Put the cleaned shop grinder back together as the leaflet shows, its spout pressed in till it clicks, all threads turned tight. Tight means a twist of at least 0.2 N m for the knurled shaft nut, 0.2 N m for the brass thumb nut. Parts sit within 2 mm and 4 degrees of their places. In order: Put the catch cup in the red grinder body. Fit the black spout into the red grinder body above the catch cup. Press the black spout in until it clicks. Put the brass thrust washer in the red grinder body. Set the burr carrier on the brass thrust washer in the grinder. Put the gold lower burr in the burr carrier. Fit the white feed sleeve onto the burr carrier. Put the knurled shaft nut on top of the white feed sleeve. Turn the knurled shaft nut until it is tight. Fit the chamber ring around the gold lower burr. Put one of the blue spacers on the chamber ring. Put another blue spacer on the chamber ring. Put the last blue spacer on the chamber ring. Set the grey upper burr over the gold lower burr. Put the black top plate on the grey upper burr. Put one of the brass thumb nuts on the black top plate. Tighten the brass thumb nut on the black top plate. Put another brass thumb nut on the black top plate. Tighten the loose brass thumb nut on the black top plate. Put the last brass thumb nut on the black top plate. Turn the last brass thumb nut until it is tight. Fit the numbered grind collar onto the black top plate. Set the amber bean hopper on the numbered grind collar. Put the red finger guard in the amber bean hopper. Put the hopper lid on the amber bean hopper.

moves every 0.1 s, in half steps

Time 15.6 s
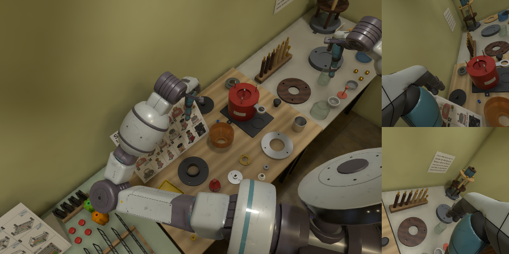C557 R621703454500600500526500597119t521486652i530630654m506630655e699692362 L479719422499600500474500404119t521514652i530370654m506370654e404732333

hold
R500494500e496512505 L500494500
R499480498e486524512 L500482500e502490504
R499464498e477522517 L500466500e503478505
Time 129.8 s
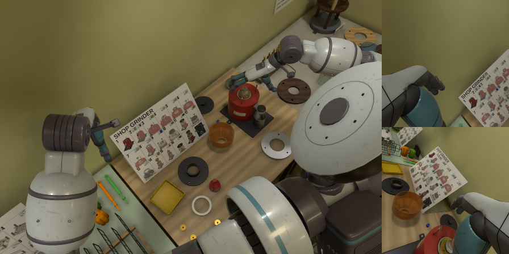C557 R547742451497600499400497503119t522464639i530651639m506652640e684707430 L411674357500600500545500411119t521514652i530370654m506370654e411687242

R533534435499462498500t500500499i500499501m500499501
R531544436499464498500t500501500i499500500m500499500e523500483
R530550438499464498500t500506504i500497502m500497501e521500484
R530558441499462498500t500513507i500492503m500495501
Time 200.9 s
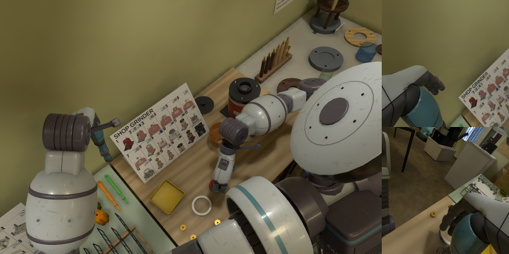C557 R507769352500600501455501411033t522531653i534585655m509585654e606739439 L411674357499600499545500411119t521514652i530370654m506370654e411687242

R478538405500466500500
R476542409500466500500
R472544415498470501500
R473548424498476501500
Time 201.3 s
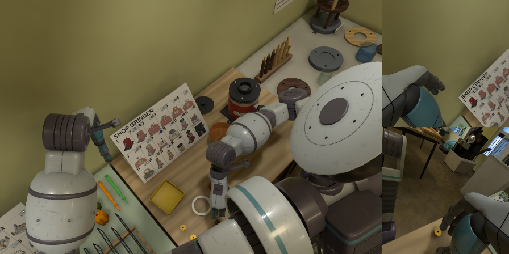C557 R502778332500600501479501402033t522531653i534585655m509585654e586746430 L411674357499600499545500411119t521514652i530370654m506370654e411687242

R476544438500484500500
R481534456500492500500
R488520474
hold
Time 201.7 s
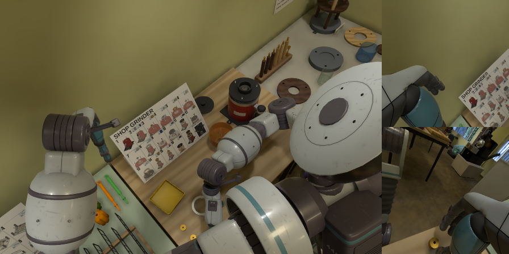C557 R497786322500600501486501401033t522531653i534585655m509585654e577750423 L411674357499600499545500411119t521514652i530370654m506370654e411687242

hold
hold
hold
R504514500498500501500
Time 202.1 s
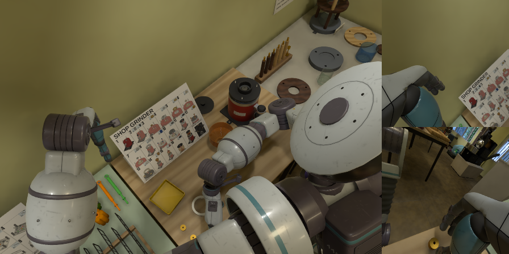C557 R497786322500600501486501401033t522531653i534585655m509585654e577750423 L411674357499600499545500411119t521514652i530370654m506370654e411687242

R510530501
R510540501
R507540501e517510498
R504536500e512508498
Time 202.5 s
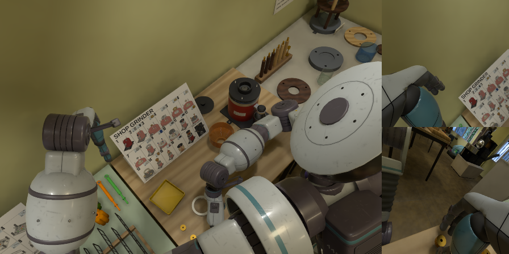C557 R499794322500600500486500401033t522531653i534585655m509585654e581753423 L411674357499600500545500411119t521514652i530370654m506370654e411687242

R501526502
R500514500
hold
hold
Rt500502500i500497500m500497500
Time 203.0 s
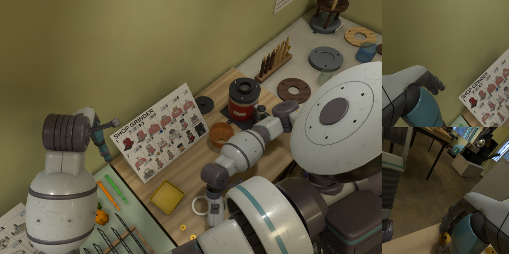C557 R499797322500600500486500401033t522531653i534584655m509585654e582754422 L411674357499600499545500411119t521514652i530370654m506370654e411687242

Rt500504500i500495500m500495500
hold
Rt500504500i500495500m500495500
Rt500504500i500495500m500495500
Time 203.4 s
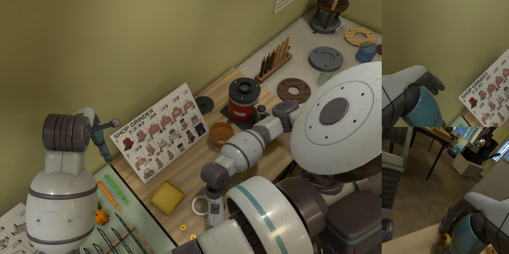C557 R499797322500600500486500401025t522533653i534579655m509579654e582754422 L411674357499600499545500411119t521514652i530370654m506370654e411687242

Rt500504500i500495500m500495500
Rt500505500i500495500m500495500
Rt500506500i500495500m500495500
Rt500506500i500494500m500495500
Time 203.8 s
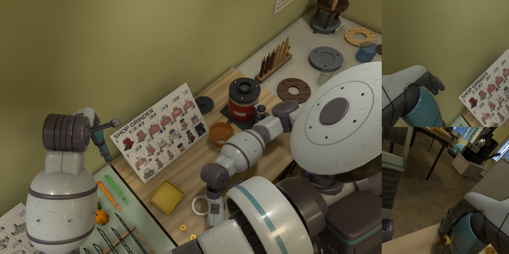C557 R499797322500600501486500401018t522535654i534573655m509573655e582754422 L411674357499600499545500411119t521514652i530370654m506370654e411687242

Rt500503500i500499500m500499500
Rt500510497i499497498m500497498
Rt501516495i498495497m500495497
Rt501520494i498492497m499492496
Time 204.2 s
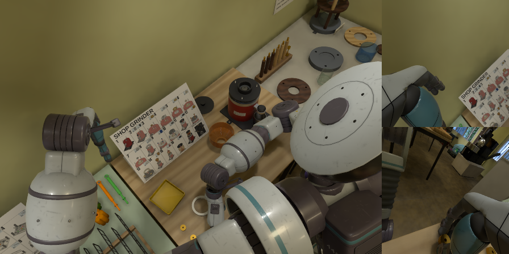C557 R499797322500600501486500401015t522537653i533572654m509573654e582754422 L411674357500600499545500411119t521514652i530370654m506370654e411687242

hold
R502492499i499491497m499492496
R503476501
R503460514497506499500
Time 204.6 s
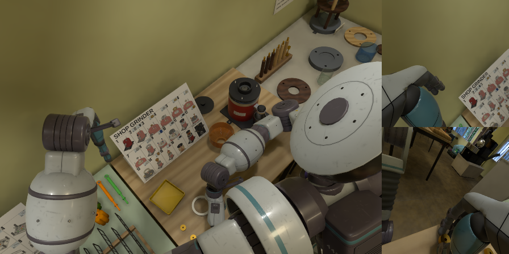C557 R499794322500600500486500401014t522538653i534572654m508573654e582753423 L411674357500600500545500411119t521514652i530370654m506370654e411687242

R507448535497512499500
R512438552500520500500
R517434566500528500500
R517432575500534500500
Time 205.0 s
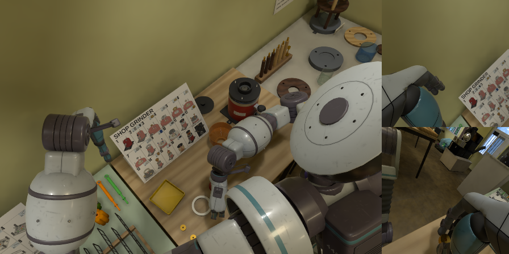C557 R503780335500600499469499405014t522538653i534572654m508573654e590748430 L411674357500600500545500411119t521514652i530370654m506370654e411687242

R518434579500534500500
R519436581500534500500
R517438582502534499500
R517440582501532497500
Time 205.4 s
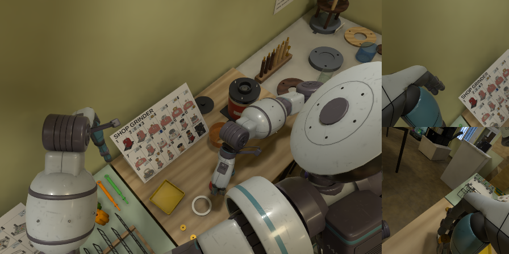C557 R507766352499600500445499416014t522538653i534572654m508573654e606741438 L411674357500600500545500411119t521514652i530370654m506370654e411687242

R518444584499532498500e569454531
R520446587500532500500
R519450590502532499500
R519454590502532499500
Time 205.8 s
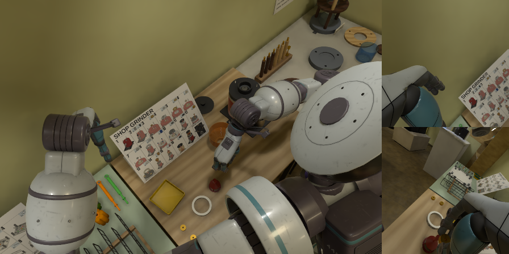C557 R511754371500600500426500432014t522538653i534572654m508573654e622731443 L411674357500600500545500411119t521514652i530370654m506370654e411687242

R520458592500534500500
R521460593500534500500
R522464595502532499500
R523470597502532499500
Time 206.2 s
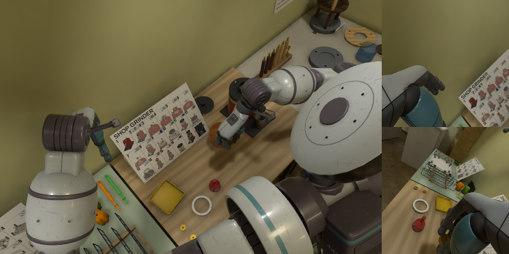C557 R516745392499600500412499453014t522538653i534572654m508573654e638723445 L411674357500600500545500411119t521514652i530370654m506370654e411687242

R524476599500534500500
R526482599500534500500
R528486598502532499500
R528490598502532499500e561470490
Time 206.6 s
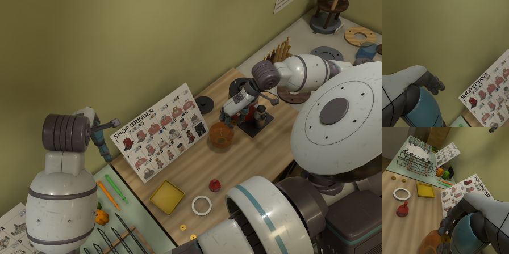C557 R522741414499600499403499476014t522538653i534572654m508573654e653718443 L411674357500600500545500411119t521514652i530370654m506370654e411687242

R529494600502534499500
R529498600502534499500
R532502597500532500500
R532506597500530500500t499517495m500492497
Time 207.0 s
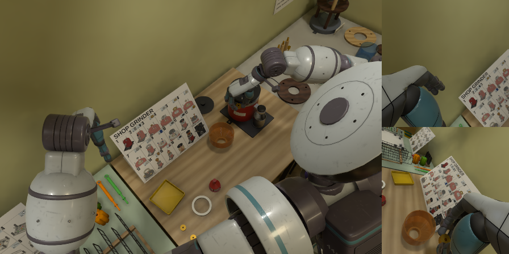C557 R528741433500600499400500498014t522538653i534572654m508573654e665713440 L411674357500600500545500411119t521514652i530370654m506370654e411687242

R531508592502526499500
R528506578503518501500
R520504555503510501500
R513504532502506499500
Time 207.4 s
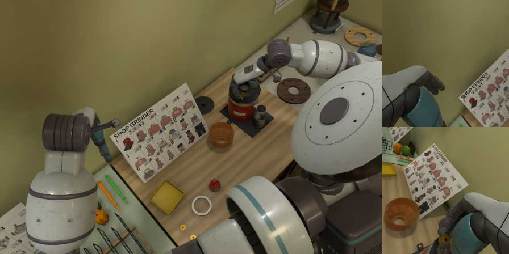C557 R535742450499600500401499513014t521538653i534571654m509573654e672711437 L411674357500600500545500411119t521514652i530370654m506370654e411687242

Rt500512497i498495498m500494497
hold
hold
Rt500512497
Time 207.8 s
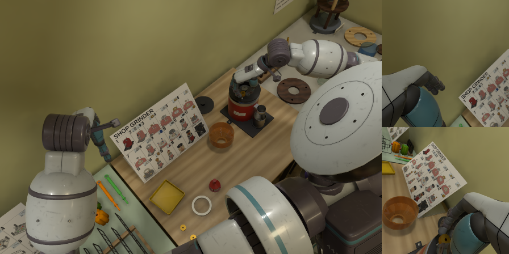C557 R535742451500600500401500514015t521538653i533572654m509573654e672711436 L411674357500600499545500411119t521514652i530370654m506370654e411687242

R498504501503500501500
R497510499505500502500
R498514496505500502500
R498512496e506498499
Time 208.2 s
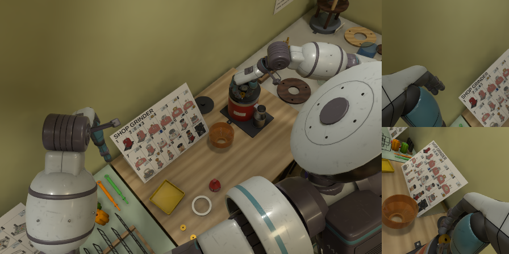C557 R535745451499600503401498514015t521538653i533572654m509573654e672712436 L411674357500600499545500411119t521514652i530370654m506370654e411687242

R499512498503500501500
R500510500
R500512500
R500512500
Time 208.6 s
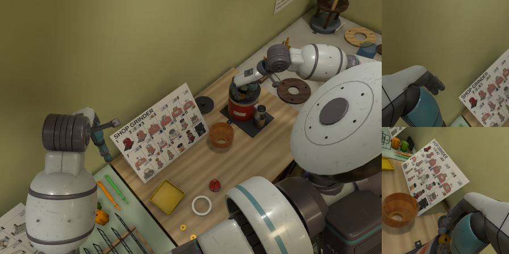C557 R535747451499600504401498514015t521538653i533572654m509573654e673712436 L411674357499600499545500411119t521514652i530370654m506370654e411687242

R500510500
hold
Rt500513496m500493497
Rt501514496i499494498
hold
Rt500507498i500497499m500496498
Rt499500500i499500500m499500500
Rt500499500i500501500m500501500
hold
Rt500499500i500501500m500501500
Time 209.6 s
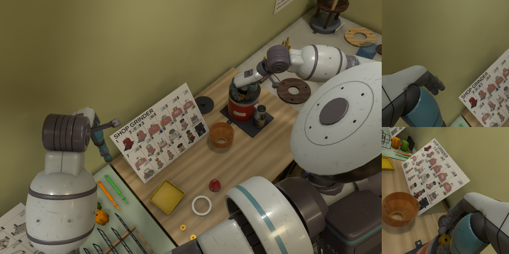C557 R535748451499600504401498514018t521535653i534573654m509575654e673713435 L411674357500600499545500411119t521514652i530370654m506370654e411687242

Ri500502500m500501500
Rt500495500i500506500m500506500
Ri500510500m500509500
Rt500497500i500507500
Rt500501500m500503500
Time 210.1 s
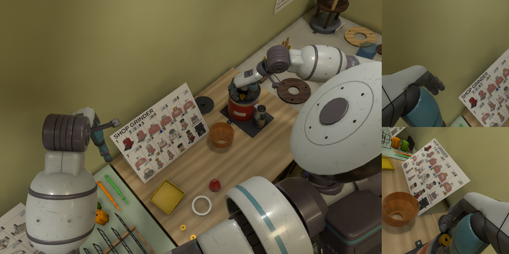C557 R535748451499600504401498514031t521531653i534582654m509583654e673713435 L411674357500600499545500411119t521514652i530370654m506370654e411687242

R501500502496500502500t501503500
R504502503494500506500m500499500
R499502480494500506500
R485502438
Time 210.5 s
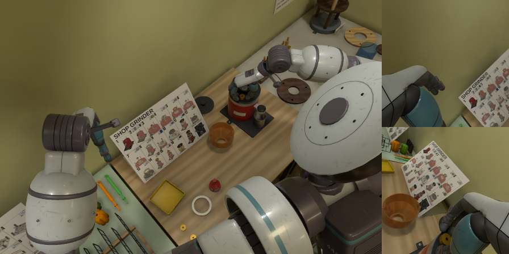C557 R535748449496600501401496514028t521534653i534582654m509583654e675713434 L411674358500600499545500411119t521514652i530370654m506370654e411687242

R497500447
R536498508
R548500563
R518502593
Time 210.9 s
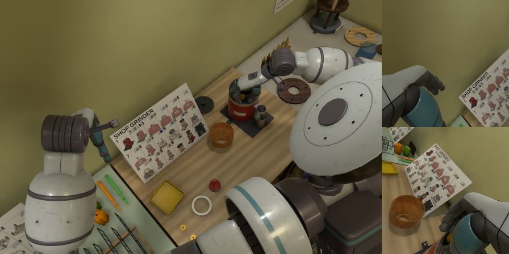C557 R538748448495600501401495514032t522534653i534582654m510592657e679712432 L411674357500600500545500411119t521514652i530370654m506370654e411687242

R481504569m499490498
R449504507m500494499e448512526
R449502443i499497500m500497499e460512519
R482500407t500501500m500500499e491510500
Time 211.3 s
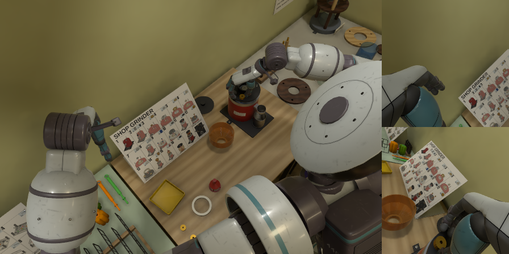C557 R532748452496600500401496514035t515526654i534582654m509581654e671714436 L411674358499600499545500411119t521514652i530370654m506370654e411687243

R520500428t507508499m500501500e530498484
R555500500
R554502562
R519504594
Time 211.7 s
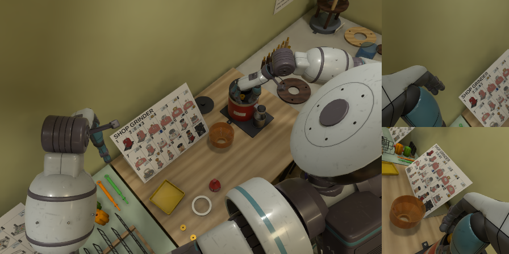C557 R538748447495600501401495513032t522534653i533582655m511592657e679712432 L411674357500600500545500411119t521514652i530370654m506370654e411687242

R481504574t500499500m498489497
R447504508
R449500443
R482500407t500503500i500498500e492506502
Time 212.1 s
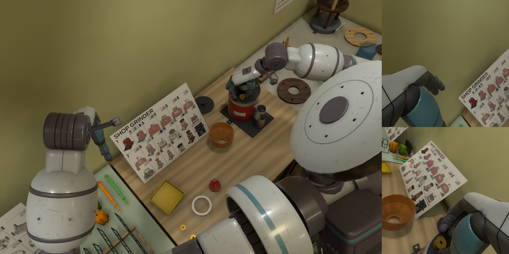C557 R532748452496600500401496514035t515526653i533582655m509581654e671715436 L411674358499600499545500411119t521514652i530370654m506370654e411687243

R520500428t506513498i500497499m500498499
R555500500t503512498i500497499
R552500563t500499501i500501500m500501501
R517502595m500502501
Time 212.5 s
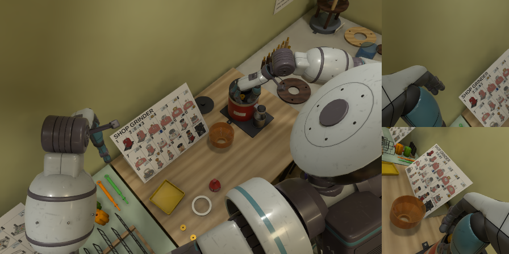C557 R538748447495600501401495513027t521538652i533580654m511591656e678712432 L411674356500600500545500411119t521514652i530370654m506370654e411687242

R481506574m498490498
R449504507
R451500442
R480502408t501502499m501500500e492506502
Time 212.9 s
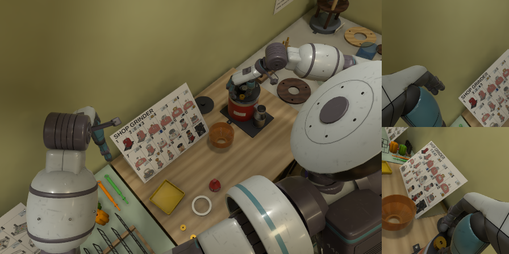C557 R532748452496600500401496514035t515527654i533582655m509582654e671714436 L412674358499600499545500411119t521514652i530370654m506370654e411687243

R519502431t507508499m500501500
R555500500t505507499
R554500562t501502500
R519502594
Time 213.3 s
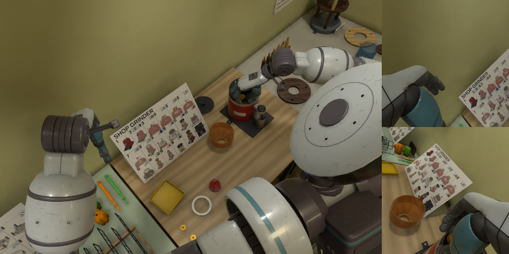C557 R538748446496600501401496514030t522534653i533582654m510588656e679711432 L411674357500600500545500411119t521514652i530370654m506370654e411687242

R480504572t499499500m499489497
R447504508m500494498
R448500442m500497499
R481500406m500500501e492506502
